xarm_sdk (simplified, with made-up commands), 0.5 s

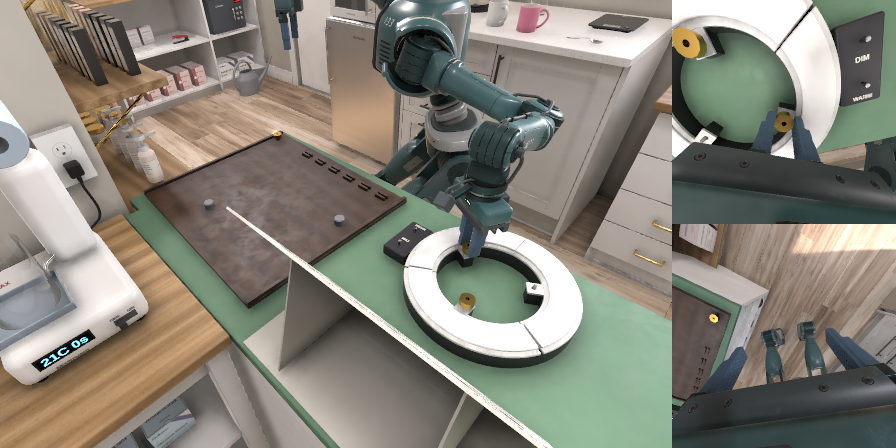R 415 -28 233, 0 0 -100, 0 -100 0, 110. L -37 663 52, 1 0 -100, 35 -94 0, 24. Base. Camera 130 1200 559, 11 -75 -65, -99 -11 -5
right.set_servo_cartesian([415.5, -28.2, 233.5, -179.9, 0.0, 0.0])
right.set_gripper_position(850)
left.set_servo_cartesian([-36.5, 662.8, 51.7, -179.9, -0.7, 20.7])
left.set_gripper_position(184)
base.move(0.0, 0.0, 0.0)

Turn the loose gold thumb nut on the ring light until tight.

right.set_servo_cartesian([415.5, -28.3, 233.3, -179.9, 0.0, 0.0])
left.set_servo_cartesian([-36.4, 662.7, 51.8, -179.3, 0.0, -38.0])
left.set_gripper_position(0)
